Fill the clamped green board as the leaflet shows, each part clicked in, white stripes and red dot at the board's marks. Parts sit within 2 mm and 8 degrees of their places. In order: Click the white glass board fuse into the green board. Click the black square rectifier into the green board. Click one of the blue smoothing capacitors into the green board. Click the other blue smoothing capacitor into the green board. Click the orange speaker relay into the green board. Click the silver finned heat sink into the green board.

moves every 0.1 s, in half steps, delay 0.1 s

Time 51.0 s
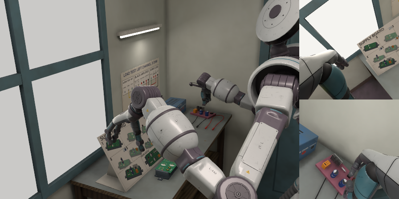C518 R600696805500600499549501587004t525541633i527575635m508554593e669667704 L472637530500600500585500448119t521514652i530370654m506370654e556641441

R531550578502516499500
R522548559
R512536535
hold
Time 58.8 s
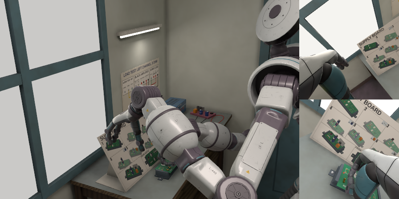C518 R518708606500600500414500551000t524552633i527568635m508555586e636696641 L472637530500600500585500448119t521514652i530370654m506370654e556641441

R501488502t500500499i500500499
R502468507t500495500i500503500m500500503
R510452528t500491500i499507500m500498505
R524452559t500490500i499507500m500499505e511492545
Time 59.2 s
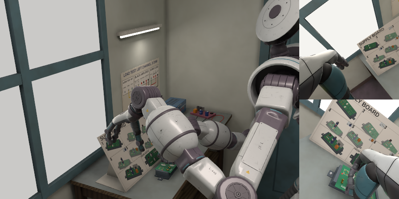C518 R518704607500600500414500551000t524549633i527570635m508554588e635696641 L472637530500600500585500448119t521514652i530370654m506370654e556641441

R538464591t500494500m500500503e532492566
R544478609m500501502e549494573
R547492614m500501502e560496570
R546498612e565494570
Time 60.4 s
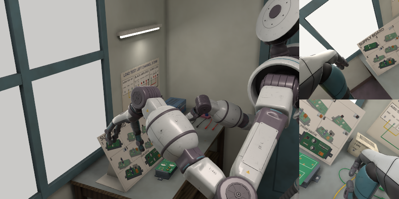C518 R545697672500600500416500553004t524541633i526576635m509554593e671687680 L472637530500600500585500448119t521514652i530370654m506370654e556641441

R546500610500532500500e546488520
R546502610500536500500e538490513
R546502610501540498500e533492510
R546502610502540499500e526492510
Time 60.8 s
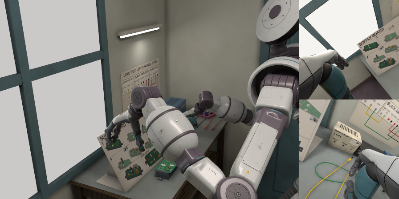C518 R554697694499600499430500572004t524541633i526576635m509554593e680684683 L472637530500600500585500448119t521514652i530370654m506370654e556641441

R546502610502540499500e522492511
R548502611502540499500e518492510
R546500610501540498500e512492510
R546500610501540498500e507492511
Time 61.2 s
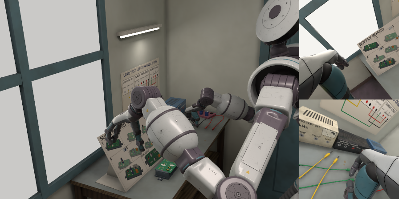C518 R562697714499600499449500586004t524541633i526576635m509554593e683683685 L472637530500600500585500448119t521514652i530370654m506370654e556641441

R546502610502540499500e503492511
R546500612502540499500e500490513
R546502610502540499500e496490513
R546502610502540499500e490490514
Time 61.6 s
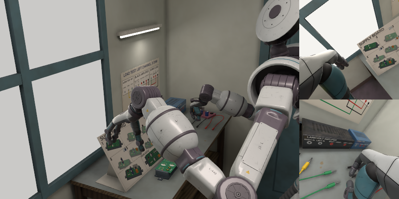C518 R571697736499600499474501597004t524541633i526576635m509554593e685681687 L472637530500600500585500448119t521514652i530370654m506370654e556641441

R546502610502540499500e487490517
R544500609502540499500e482488520
R544500609502540499500e477486520
R545502607502540499500e472484523
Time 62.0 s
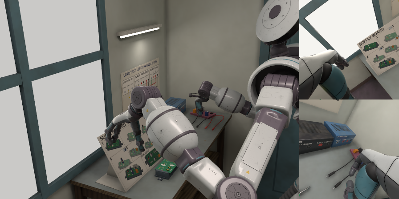C518 R581697761499600499505501600004t524541633i526576635m509554593e681678691 L472637530500600500585500448119t521514652i530370654m506370654e556641441

R546502610502540499500e470480524
R544502609502540499500e467478528
R544498609502540499500
R545502607501538498500
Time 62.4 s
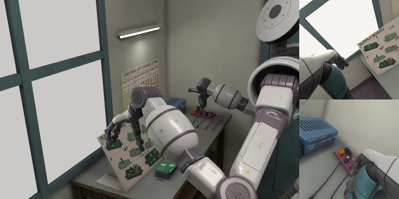C518 R589697781499600500529501596004t524541633i526576635m509554593e677675695 L472637530500600500585500448119t521514652i530370654m506370654e556641441

R544502609502538499500
R544504609502540499500
R543508607503536497500
R540514604503528497500e458452542
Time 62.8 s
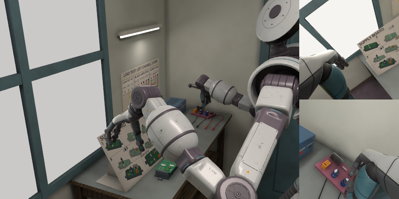C518 R598698803499600499554501584004t524541633i526576635m509554593e667669701 L472637530500600500585500448119t521514652i530370654m506370654e556641441

R533526585502518499500
R523540555502510499500
R511540526
R502524509
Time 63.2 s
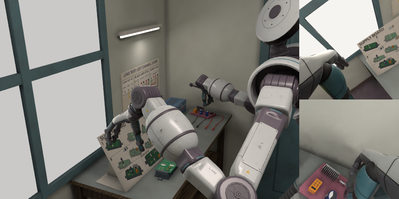C518 R605704819500600499563501577004t524541633i526576635m509554593e660661708 L472637530500600500585500448119t521514652i530370654m506370654e556641441

hold
hold
hold
hold
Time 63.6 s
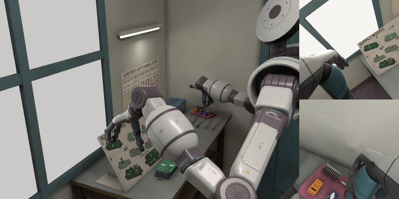C518 R605705819500600500563500577004t524541633i526576635m509554593e660661708 L472637530500600500585500448119t521514652i530370654m506370654e556641441

hold
R500516500500502500500
R501532502
R502546501
R500546500
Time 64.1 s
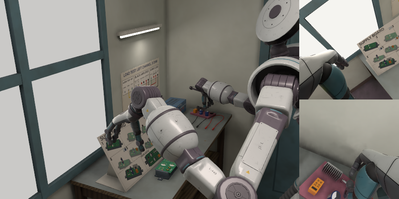C518 R605710819500600500564500577004t524541633i526576635m509554593e659662707 L472637530500600500585500448119t521514652i530370654m506370654e556641441

R500542500
R500530500
R500516500
hold
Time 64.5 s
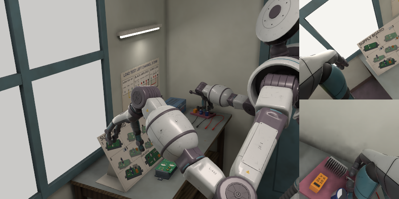C518 R605717819500600500564500577004t524541633i526576635m509554593e658663706 L472637530500600500585500448119t521514652i530370654m506370654e556641441

hold
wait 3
R500502500
hold
R500504500
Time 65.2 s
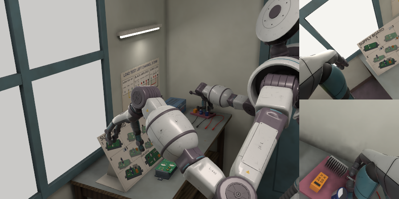C518 R605717819500600500564500577004t524541633i526576635m509554593e658663706 L472637530500600500585500448119t521514652i530370654m506370654e556641441

hold
hold
Ri500500501
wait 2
R500502500500502500500t500503500i500498500
R500502500500508500500t500505500i500496500
R498502499500512500500
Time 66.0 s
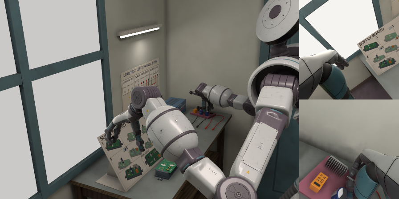C518 R605717819500600500566500575001t524543633i527574635m509554593e657663706 L472637530500600500585500448119t521514652i530370654m506370654e556641441

R498502499500514500500t500503501i500497501
R499502498500514500500t500503500i500501500
R501502498500510500500t500503500
R500502500500506500500t501504500
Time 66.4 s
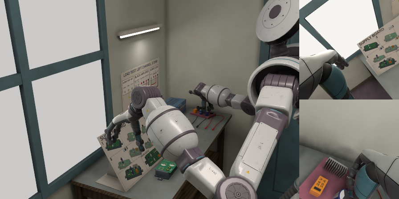C518 R605717819499600501572500570000t524547633i527573635m509554593e654662706 L472637530500600500585500448119t521514652i530370654m506370654e556641441

Ri500502501
Rt500499500
Rt500500499i500499500m500500499
Rt500503498i500496499m500499496
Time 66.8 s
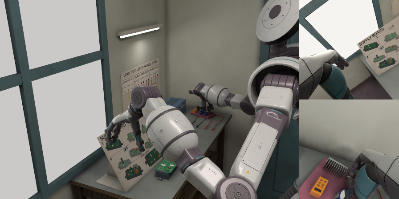C518 R605717819499600501573500569000t524548633i527574635m509554593e653662706 L472637530500600500585500448119t521514652i530370654m506370654e556641441

Rt501505497i501495498
Rt501504498m500500496
Rt501504498m500500496
Rm500500496
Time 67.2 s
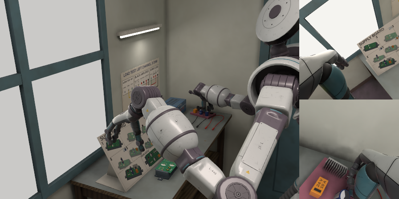C518 R605718819499600501573500569000t524549632i528572634m509554587e653662706 L472637530500600500585500448119t521514652i530370654m506370654e556641441

R500500500m500500496
R500496500m500500496
R500490500m500500496
R498484501
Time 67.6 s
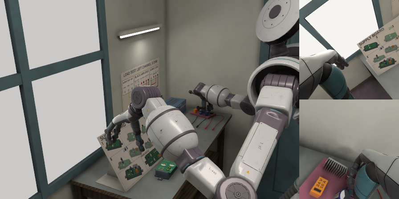C518 R605717819499600501573500569000t524550632i528572634m509554583e654662706 L472637530500600500585500448119t521514652i530370654m506370654e556641441

R499480502i500496499m500501497
R500476500t501502500i500498500
R500476500t500501500i500499500m500501499
R500484500m500500501
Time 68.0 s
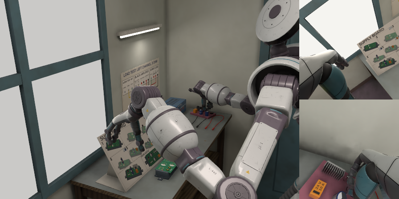C518 R605713819499600501573500569000t524550632i527572635m509555579e654662707 L472637530500600500585500448119t521514652i530370654m506370654e556641441

Rm500500503
Ri500498499m500500503
hold
hold
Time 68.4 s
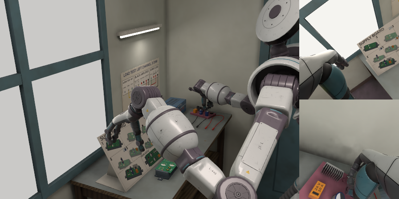C518 R605712819499600501573500569000t524550633i527572635m509555582e654661707 L472637530500600500585500448119t521514652i530370654m506370654e556641441

R499478498
R496456493
R485444466500494500500m500500501
R474452434498486499500t501502499
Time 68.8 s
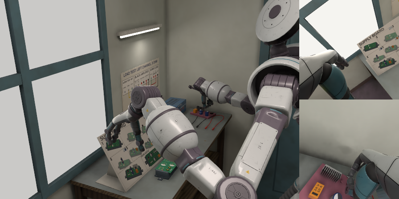C518 R604706818499600501573500569000t524550633i527572635m509555583e655661707 L472637530500600500585500448119t521514652i530370654m506370654e556641441

R463466407498474499500t501503499i501497498m500500499
R458478397500466500500i501496498m500500497e553546464
R455492393498460499500t501504499e555544462
R455498393498460499500i501495498m500501498e551538463
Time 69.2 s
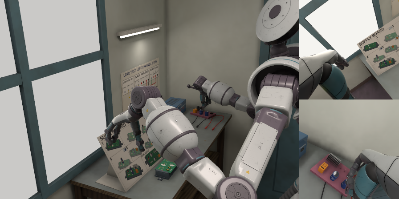C518 R597699799500600502558499581000t524550633i527571635m509555581e663669701 L472637530500600500585500448119t521514652i530370654m506370654e556641441

R455502393498458499500m500501498e546536464
R455502393498458499500t500504498e543530467
R455502393498458499500e540526470
R455500393498458501500e535522473
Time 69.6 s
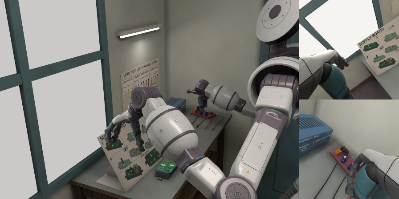C518 R588699778501600502533498594000t524550633i528571635m509556579e673676694 L472637530500600500585500448119t521514652i530370654m506370654e556641441

R453502392498458501500e533520474
R455500393498458499500e528516477
R453500392498458499500e523512480
R453500392498458499500e520512481
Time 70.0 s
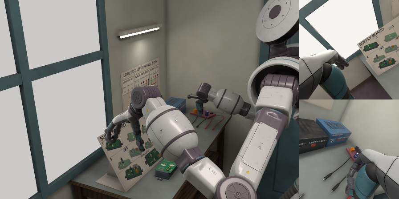C518 R579699756501600502505497600000t524550633i528571635m509556579e680680689 L472637530500600500585500448119t521514652i530370654m506370654e556641441

R454502390498458499500e518510482
R454500390498458499500e513510485
R453500392498458499500e510508488
R453502392498458499500e505508489
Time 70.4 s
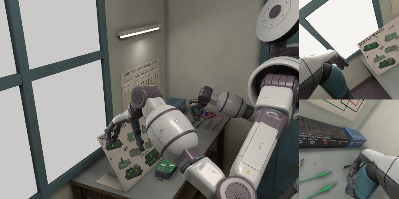C518 R569699731501600503473497596000t524550633i528571635m509556579e684683685 L472637530500600500585500448119t521514652i530370654m506370654e556641441

R453500392498458499500e500506492
R453500392498458499500e496506493
R454502390496458499500e490506493
R452500389496456499500
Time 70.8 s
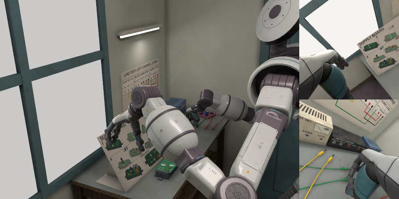C518 R562699712502600504449498586000t524550633i528571635m509556579e683683684 L472637530500600500585500448119t521514652i530370654m506370654e556641441

R452500389498456499500
R452500389498458499500
R452500389498458499500
R452498389498460499500e464506493
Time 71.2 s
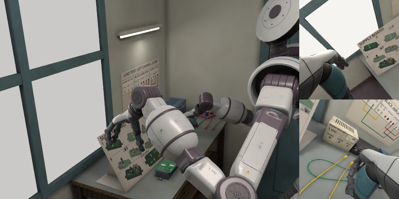C518 R552699688502600504424499565000t524550633i528571635m509556579e678685682 L472637530500600499585500448119t521514652i530370654m506370654e556641441

R452500389498468501500e458510487
R454500390498478501500
R454500390498486499500t502503498i500496498
R452498389t502503499i500497499
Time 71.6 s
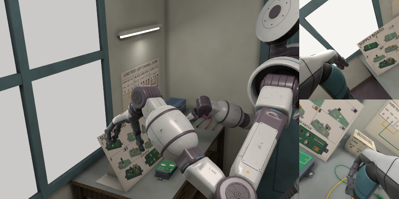C518 R544699669502600504415499552000t524550633i528571635m509556579e671687679 L472637530500600499585500448119t521514652i530370654m506370654e556641441

R454500390t501502499
R454500390i501498499m500500501e432520440
R456500391e432516440
R454498390t501503499i500497498e433514438
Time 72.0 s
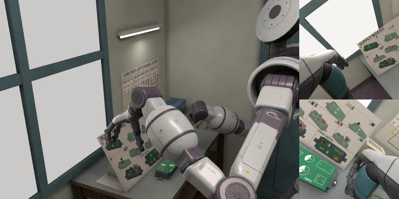C518 R535700647502600503414500551000t524550633i528571635m509556579e657692668 L472637530500600499585500448119t521514652i530370654m506370654e556641441

R454500390t501504499i500496498e434512434
R454500390499500502500t501504498m500500499e436510435
R456506391t501505498i501495498e441508432
R459512394e445506433
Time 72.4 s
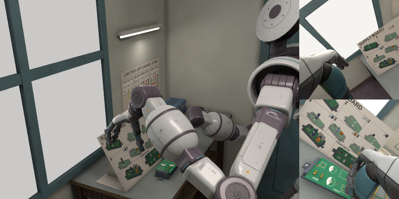C518 R525700622502600503414500551000t525550633i527571635m509556579e641695651 L472637530500600499585500448119t521514652i530370654m506370654e556641441

R462522405
R469534422
R481542452
R492542479t501504498
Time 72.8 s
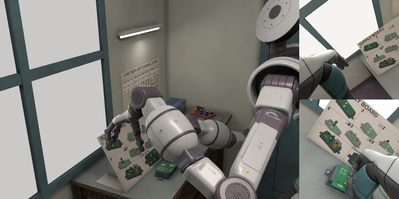C518 R519705607502600503414500551000t524550633i527571635m509556579e635695642 L472637530500600499585500448119t521514652i530370654m506370654e556641441

R499530496i501496498
Rt500502499i500498499m500500501
Rm500499502
Rm500499503
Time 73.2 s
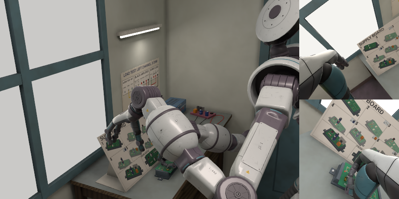C518 R518710606502600503414500551000t524550633i527571635m509556579e636696640 L472637530500600500585500448119t521514652i530370654m506370654e556641441

Rt501502499m500499503
R501500502
R503502503
R503504503
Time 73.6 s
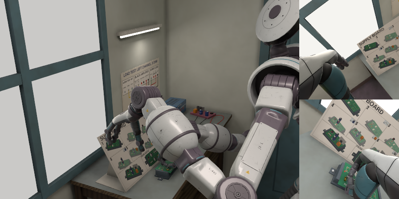C518 R519710606501600503414500551000t524550633i527571635m509555582e636696640 L472637530500600500585500448119t521514652i530370654m506370654e556641441

hold
R500504500
R500506500
R500510500
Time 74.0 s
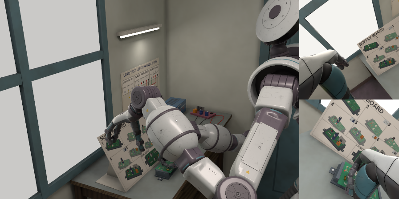C518 R519711606501600503414500551000t524550633i527571635m509555582e637696640 L472637530500600500585500448119t521514652i530370654m506370654e556641441

R500512500
R500512500
R500512500
R500514500
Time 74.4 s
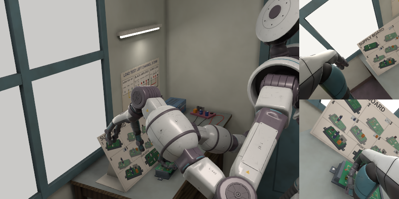C518 R519713606501600503414500551000t525550633i527571635m509555582e637697640 L472637530500600500585500448119t521514652i530370654m506370654e556641441

R500516500t500503499e502498507
R500516500i500497499m500500499
R500514500501498498500t500504499m500501498
Ri501496499m500501497
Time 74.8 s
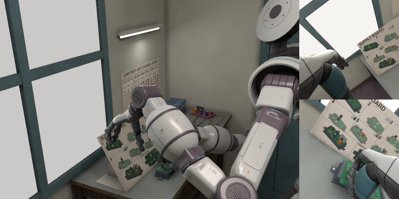C518 R519714606501600503414499551000t524550632i527571634m509555582e638696641 L472637530500600500585500448119t521514652i530370654m506370654e556641441

Rt501505498i501495499
hold
Rt501504499i501497499
R501506498t500501500i500499500
R501502498t500499500i500501500
R501500498
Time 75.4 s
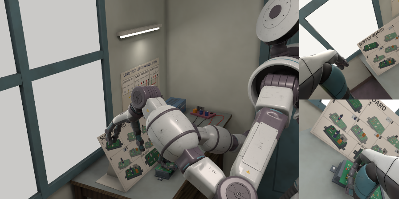C518 R519714606501600503414500551000t524550632i527572635m509556579e638696641 L472637530500600500585500448119t521514652i530370654m506370654e556641441

Rt500499500i500501500
Rt500499500
R500498500t500496500i500503500
R499480502t500490500i499507500m500499504
R502456507t500488500i498512500m500499508
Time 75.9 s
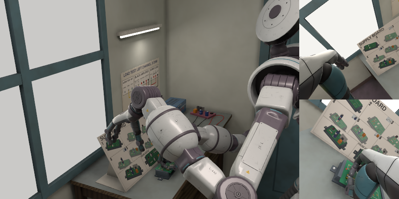C518 R519714606502600503414500551000t524548632i527574634m509556579e638696641 L472637530500600500585500448119t521514652i530370654m506370654e556641441

R514434531500502500500t500490501i499508500m500498509
R526430558i499502501m500500507
R537444584500504500500i500498501m500500505e523492557
R545464601e538492568
